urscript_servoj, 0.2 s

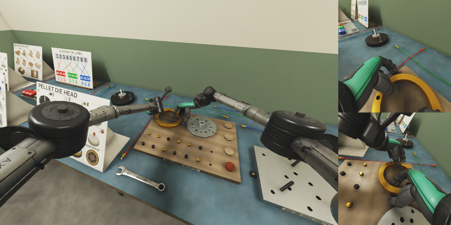R joints 74 25 -81 42 121 -59 -35, 608 -106 46, -31 32 -90, 71 70 0, 36, tips 15 21 125, 24 72 125, 6 72 125, -10 40 66, -21 39 60. L joints 85 2 -113 48 48 -49 130, 705 -2 45, 38 -38 -85, -71 -70 0, 35, tips 15 -22 124, 24 -72 125, 6 -72 125, -9 -40 66, -21 -39 60. Torso joints 330. Base. Head -5 36. Camera 108 -8 518, 77 -7 -63, -8 -100 0
servoj([1.2893, 0.4291, -1.4054, 0.7262, 2.1132, -1.0377, -0.6162]) # right
rq_move(159) # right
set_thumb([0.015, 0.021, 0.125]) # right
set_index([0.024, 0.072, 0.125]) # right
set_middle([0.006, 0.072, 0.125]) # right
set_ring([-0.010, 0.040, 0.066]) # right
set_little([-0.021, 0.039, 0.060]) # right
servoj([1.4855, 0.0337, -1.9787, 0.8315, 0.8371, -0.8579, 2.2751]) # left
rq_move(161) # left
set_thumb([0.015, -0.022, 0.124]) # left
set_index([0.024, -0.072, 0.125]) # left
set_middle([0.006, -0.072, 0.125]) # left
set_ring([-0.009, -0.040, 0.066]) # left
set_little([-0.021, -0.039, 0.060]) # left
set_torso([0.330])
set_base([0.000, 0.000, 0.0000])
set_head([-0.0833, 0.6334])

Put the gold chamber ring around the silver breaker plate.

servoj([1.2819, 0.4170, -1.4009, 0.7050, 2.1128, -1.0378, -0.6301]) # right
rq_move(160) # right
set_index([0.024, 0.073, 0.126]) # right
set_ring([-0.010, 0.040, 0.067]) # right
servoj([1.4752, 0.0279, -1.9793, 0.8194, 0.8307, -0.8526, 2.2767]) # left
rq_move(160) # left
set_thumb([0.015, -0.021, 0.124]) # left
set_base([0.000, 0.000, 0.0006])
set_head([-0.0804, 0.6334])
